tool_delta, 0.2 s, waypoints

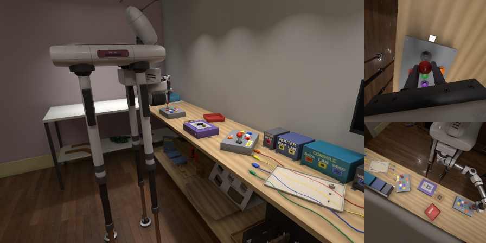R -155 410 1908, -1 100 1, 60 0 80, 31. Base. Camera 525, -1 31 95, 100 3 0

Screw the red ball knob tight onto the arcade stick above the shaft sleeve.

R500501501500500500469 B500500500
